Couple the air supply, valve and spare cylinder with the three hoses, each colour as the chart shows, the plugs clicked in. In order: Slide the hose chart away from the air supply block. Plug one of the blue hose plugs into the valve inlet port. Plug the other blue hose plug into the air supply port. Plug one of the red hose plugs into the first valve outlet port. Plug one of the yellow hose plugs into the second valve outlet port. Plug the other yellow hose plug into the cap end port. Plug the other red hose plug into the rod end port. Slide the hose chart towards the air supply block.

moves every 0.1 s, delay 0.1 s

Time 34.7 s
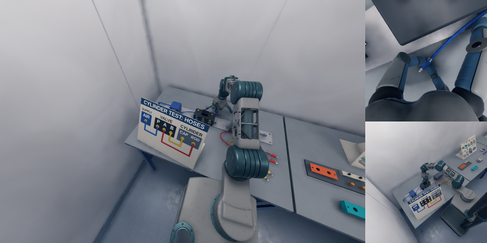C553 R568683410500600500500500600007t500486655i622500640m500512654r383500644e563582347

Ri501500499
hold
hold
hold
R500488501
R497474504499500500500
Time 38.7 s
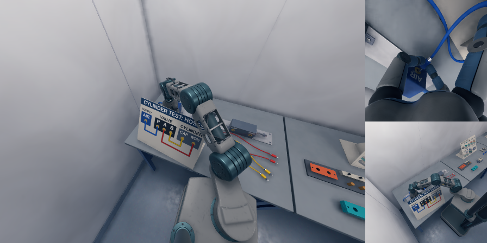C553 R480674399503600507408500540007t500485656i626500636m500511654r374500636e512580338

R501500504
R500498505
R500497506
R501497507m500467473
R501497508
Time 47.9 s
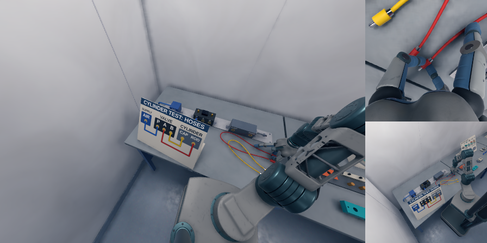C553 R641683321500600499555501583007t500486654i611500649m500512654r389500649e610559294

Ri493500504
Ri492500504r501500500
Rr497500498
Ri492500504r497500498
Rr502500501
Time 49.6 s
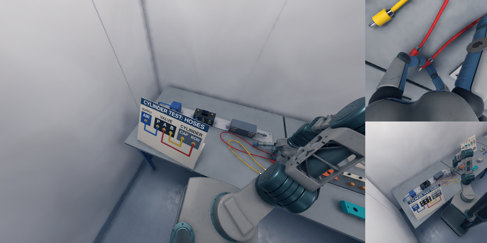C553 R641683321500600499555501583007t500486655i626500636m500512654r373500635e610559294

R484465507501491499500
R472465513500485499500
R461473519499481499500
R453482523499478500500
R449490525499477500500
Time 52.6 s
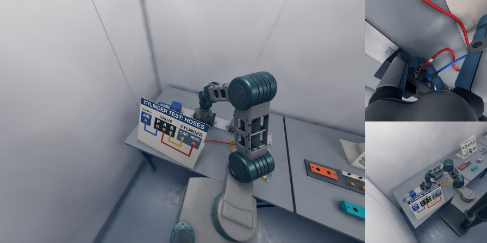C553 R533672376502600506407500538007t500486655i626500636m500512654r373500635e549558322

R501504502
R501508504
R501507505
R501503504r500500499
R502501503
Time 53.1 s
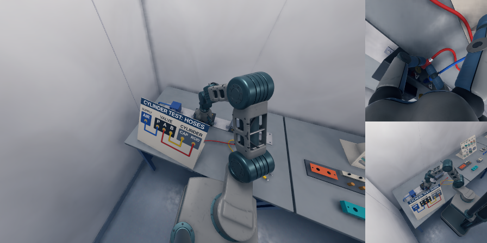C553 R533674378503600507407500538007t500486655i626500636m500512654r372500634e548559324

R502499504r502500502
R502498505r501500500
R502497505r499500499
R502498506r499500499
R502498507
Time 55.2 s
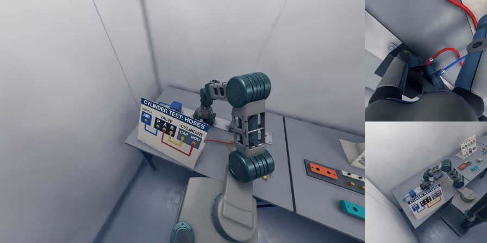C553 R535674383502600504407501537007t500486655i626500636m500512654r374500636e549562328

R499500499
R499500497
R499500497
R499500497
hold
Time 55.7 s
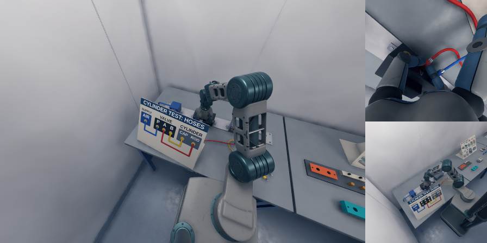C553 R535674381502600507408500538007t500486655i626500636m500512654r374500636e549561326

R498500497
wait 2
Rt500512494m500481488
R499500497t500501500m500501500r501500500
Rt500500499m500501500r501500500
R500500498t500501499m500499499r499500499
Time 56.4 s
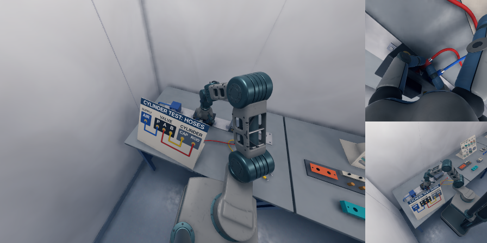C553 R535674381503600507408500538008t500485656i626500636m500512654r375500637e549560325

Rm500498499
R500500500
R500494499
R500483496500501500500m500497499
R506476488500504500500t500502499
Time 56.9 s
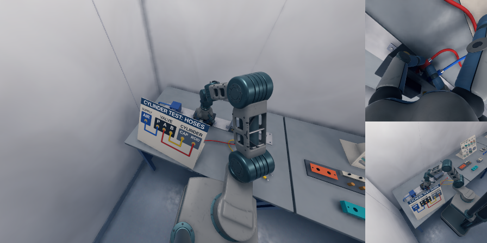C553 R535673381502600506407500538010t500485655i626500636m500514655r375500637e549560325

R518478477500510500500t500499501i499500501m500502501r499500500
R530484468499516500500t500497502m500505503r500500501e523485469
R537490463499522500500t500496502m500506503e527487468
R542494460499526500500i499500501m500505502e526488468
R544498460498528501500t500498501i499500501
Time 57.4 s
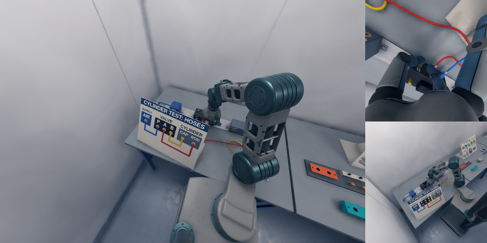C553 R545664368504600506418500557013t500483656i625500637m500515656r375500637e558553311

R544501460498529501500m500502501
R544502460498529501500t500499501
R544502460499529501500
R544502460499529501500e526498467
R544503460499529501500e531499467
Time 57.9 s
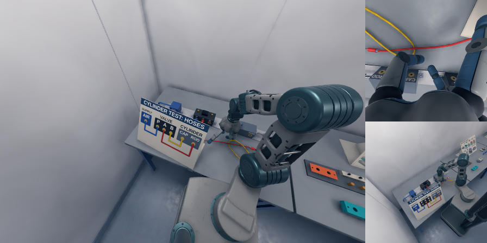C553 R568664347504600502458499591019t500481658i624500638m500519657r375500638e570548294

R545503459499529501500e532500467
R544503459499529501500e529500467
R544503460499528501500e526501466
R544502461500528501500e523501466
R544502460500529501500e521502466
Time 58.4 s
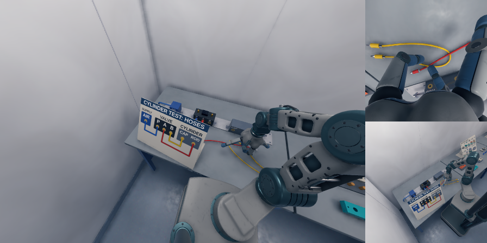C553 R591665325503600500510500599019t500481658i624500638m500519657r375500638e585548276

R544503460500529501500e518502468
R544503460500528501500e516503469
R540503463500526501500e513504472
R534502467500523501500
R527502475500518500500
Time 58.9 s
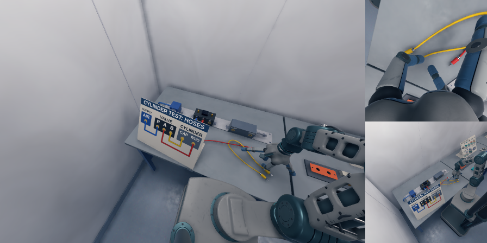C553 R614667305500600499558500582019t500481658i624500638m500519657r375500638e594550259

R520501483500513500500
R512501490500508500500
R505500496
hold
hold
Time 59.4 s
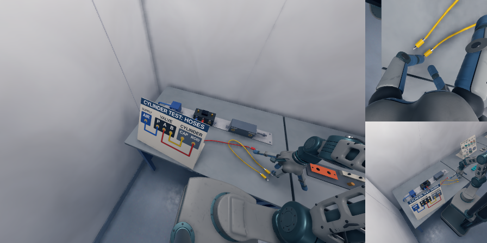C553 R623667296499600500574501568019t500481658i624500638m500519657r375500638e596550255

hold
hold
R499508502500502499500
R498516503501504499500
R497524504501506500500
R497528503500506500500
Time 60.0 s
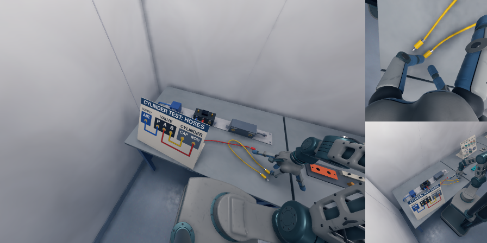C553 R622670297500600500575500566019t500481658i624500638m500519657r375500638e597550257

R498527502e511512518
R499521501e508512511
R499512499
R500505500
R500503501m500501500
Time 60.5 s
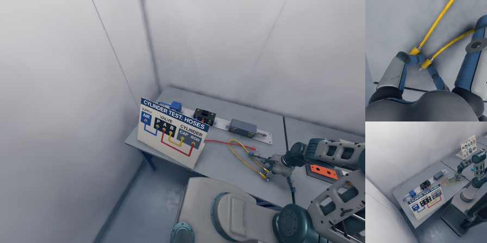C553 R621682298500600500579500562018t500482657i624500638m500519657r375500638e602555266

Rt500499500
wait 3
Rt500504501m500497501
hold
Rt500504500m500496500
Rt500505500m500495500
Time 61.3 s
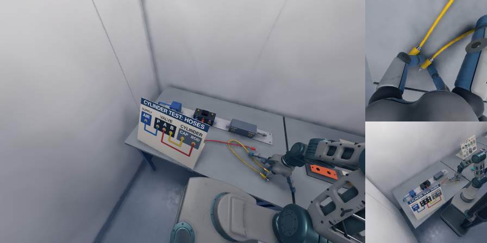C553 R622682298500600500579500562014t500484657i624500638m500517657r375500638e602555265

Rt500506497i499500501m500492496r501500501
Rt500516490i494500505m500475484r504500503
Rt500526482i493500506m500462470r507500506
Rt500528480i493500506m500459466r507500506
Rt500527481i493500505m500460467r507500505
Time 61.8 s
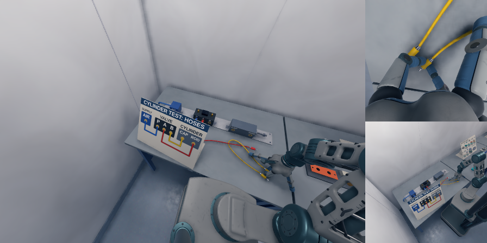C553 R622682298500600500579499562008t500487656i620500641m500514656r379500641e602555265

Ri493500505r507500505
Ri493500505r507500505
Ri493500505r507500505
Ri493500505r507500505
Ri493500504r507500504
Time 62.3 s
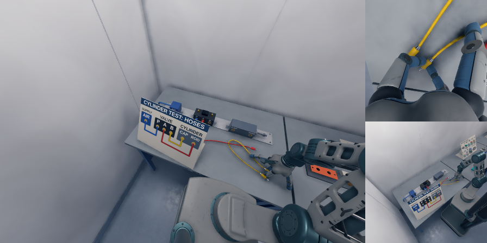C553 R622682298501600501579499562007t500487656i610500649m500514656r389500649e602555266

Rt500525484i511500492r489500492
hold
Ri514500490r486500490
Ri511500491r490500491
Ri508500492r492500493
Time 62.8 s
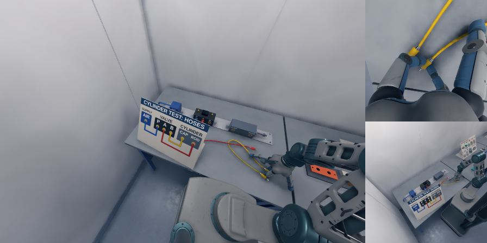C553 R622682298501600501579499562007t500487656i618500643m500514656r382500643e602555265

hold
Ri504500496r497500497
hold
hold
hold
R498489500
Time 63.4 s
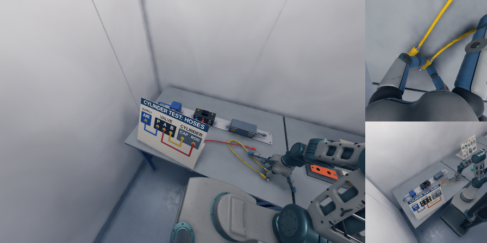C553 R622682298501600500579499562007t500487656i627500635m500514656r374500636e602555265

R496476502499497501500
R488467510499490500500
R480466518499483500500
R470473528499476499500
R462482535499471499500
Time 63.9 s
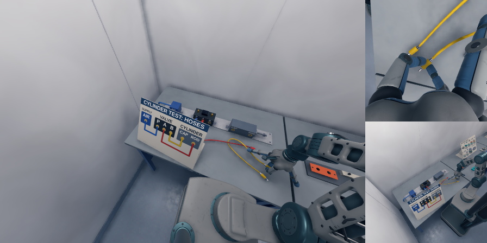C553 R617670302501600500570500571007t500487656i627500635m500513656r374500636e596551259

R458491538499469499500
R458495539499469500500
R458497538499470500500
R458497539500470499500
R457498539500470499500
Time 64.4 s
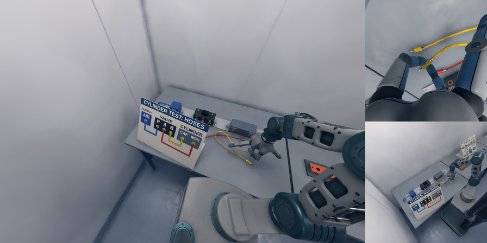C553 R596665321503600499523501597007t500487656i627500635m500513656r374500636e589550270

R457498538500470499500
R458498538501470499500
R458498538501470500500
R458498538501470500500e483510528
R459498538501470499500
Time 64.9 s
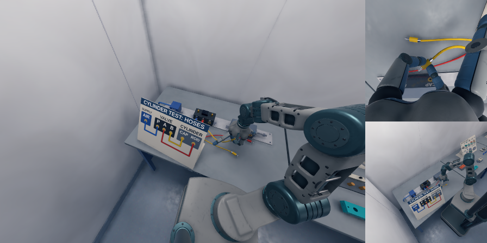C553 R574664342505600501468500595007t500487656i627500635m500513656r374500636e581553286

R459499538501470499500
R458501538501470499500
R462505536501471500500
R467508531502474500500
R475513525502479500500
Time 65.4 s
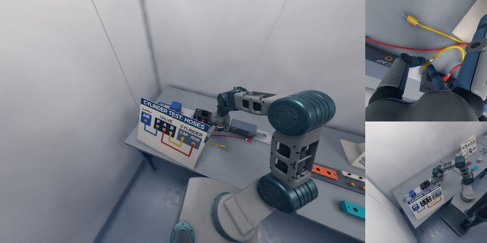C553 R553664362504600504423501564007t500487656i627500635m500513656r374500636e570559303

R482516518501485500500
R490517511500489500500
R494515508501492500500
R497510504501496501500
hold
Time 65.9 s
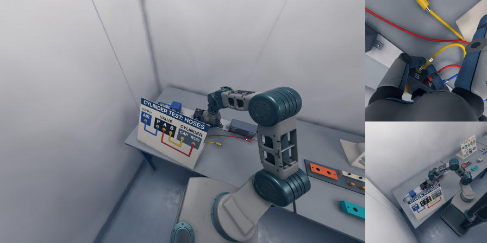C553 R544672371503600506409501541007t500487656i627500635m500513656r374500636e564565313

R500500500500500500500
hold
hold
hold
R500504503
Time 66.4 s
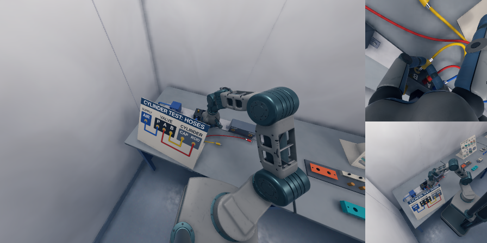C553 R544673371503600506408500539007t500487656i627500635m500513656r374500636e564565313

R500507507
R500506508
R501502505
R502499504
R503497505
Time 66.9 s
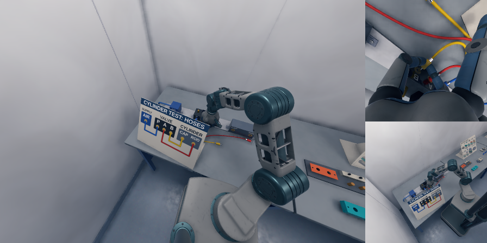C553 R544675374503600506408500539007t500487656i627500635m500513656r374500636e563567316

R503497506
R502496506
R502497507
R502498508
hold
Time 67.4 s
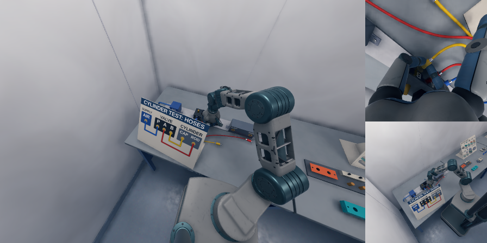C553 R545674375503600506408500540007t500487656i627500635m500513656r374500636e564567317

hold
hold
R502499507
R503499509
R504499512
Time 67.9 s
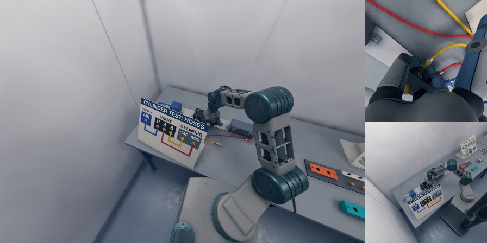C553 R546674376503600505408501539007t500487656i627500635m500513656r374500636e564567318

R505499514
R505499514
R505499515
hold
hold
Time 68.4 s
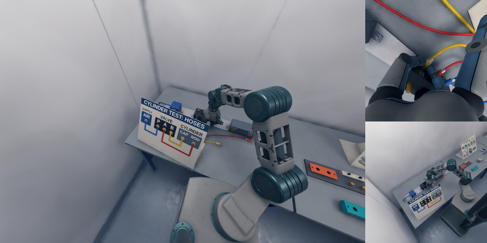C553 R547674378503600504408501539007t500487656i627500635m500513656r374500636e564568319

hold
R502500507
R500500502
R499500499
R498500498
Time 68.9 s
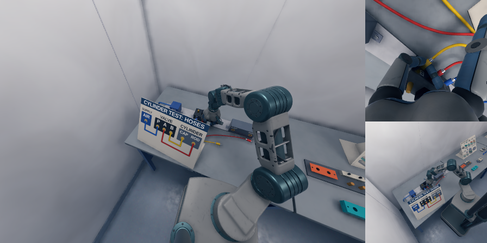C553 R546674377503600505408501539007t500487656i627500635m500513656r374500636e564568318

R498500497
hold
R498500498
hold
hold
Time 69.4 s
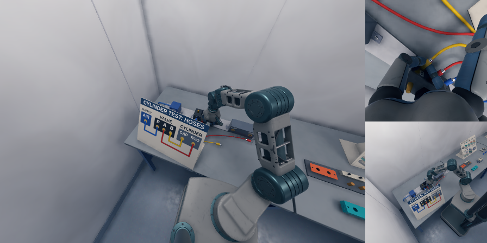C553 R546674377503600506408500540007t500487656i627500635m500513656r374500636e564567317

Rt500514493m500478486r499500499
Rt500501500m500501500r500500499
R498500498t500498500m500502500r500500501
R499500498t500497500m500503500
Rt500499499
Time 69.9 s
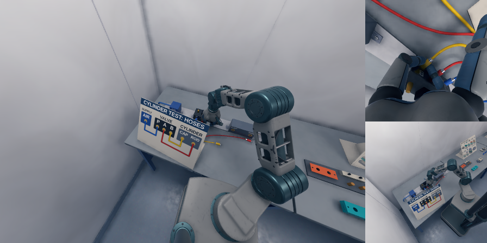C553 R546674377503600506408500540011t500485657i627500635m500515657r374500636e564567317

Rt500500499
R500500500
hold
R500500501
hold
R500494500
R499483497500501500500
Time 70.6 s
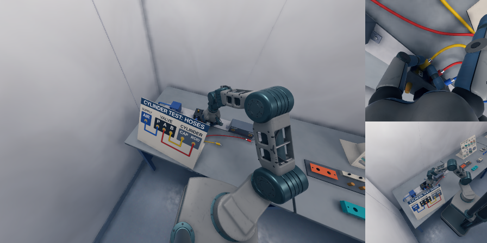C553 R546674377503600506408500540015t500483657i627500635m500517656r374500636e564567317

R500479491500505500500
R503482485500513500500t500499500i499500501m500501500r501500501
R507487479499522501500t500498501i498500502m500502501e509492481
R509491475499528501500i497500502
R512493472498533501500i498500502r501500501
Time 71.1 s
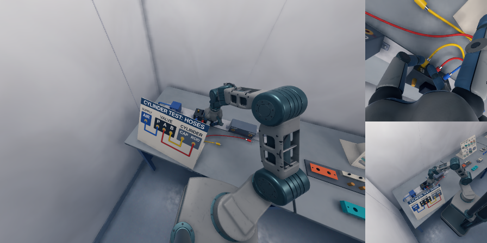C553 R547666371503600506417500555016t500483657i626500636m500517657r374500637e566562310

R513496471498537501500r501500501
R514499471498539502500t500499500
R517501470499539502500m500501500
R518503471499538502500
R517506473499536502500
